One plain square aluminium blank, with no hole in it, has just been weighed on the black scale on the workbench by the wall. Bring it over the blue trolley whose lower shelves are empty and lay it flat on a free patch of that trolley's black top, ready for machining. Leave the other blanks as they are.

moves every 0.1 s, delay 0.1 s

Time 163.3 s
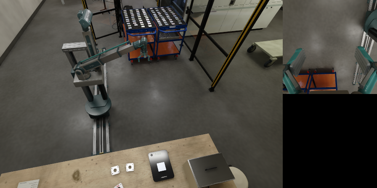C551 R503744563501600500401501483096e480698564

hold
B502500499
B508500495
B517500490
B526501485
B534502480
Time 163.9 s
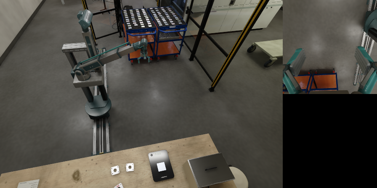C551 R503744555501600500401501485096e480698558

B541502476
B548503472
B554505468
B559506465
B562508463
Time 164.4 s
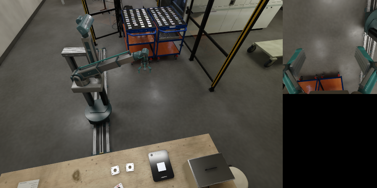C551 R505744510501600500400501496096e482698519

B565511461
B568513460
B569516460
B568518459
B567519460
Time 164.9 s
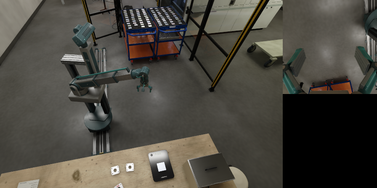C551 R503744447501600500401501511096e482698460

B564520461
B560521463
B554522465
B549521469
B543519472
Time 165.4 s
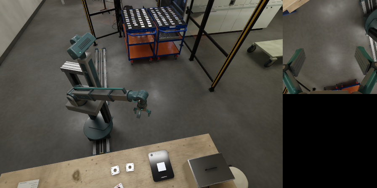C551 R498744389501600500403501524096e478698403

B537518476
B530515480
B522512485
B514508490
B508504495
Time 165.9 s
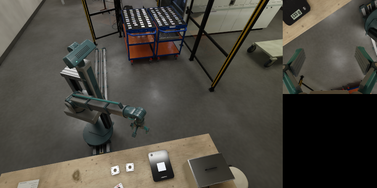C551 R494744358501600500405501532096e474698371

hold
hold
R502501499
R508509492500497500500
R517520482500494501500
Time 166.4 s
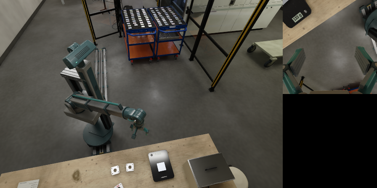C551 R494744356501600500405501532096e474698368

R527531473500491501500
R533537467500489500500
R536539465500488500500
R537540464500487500500
R538541464500487500500
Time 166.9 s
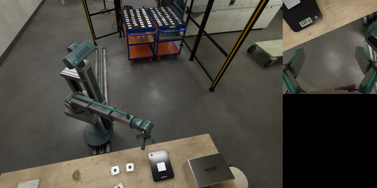C551 R507759343500600500401500517096e485709357

R537541463500487500500
R537541463500487499500
R537541464500487499500
R537542464500488499500
R536543465499488500500
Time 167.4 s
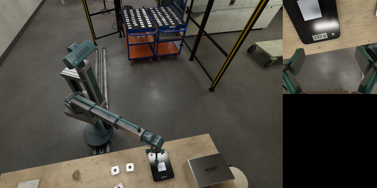C551 R524778326500600501400500496096e502725341

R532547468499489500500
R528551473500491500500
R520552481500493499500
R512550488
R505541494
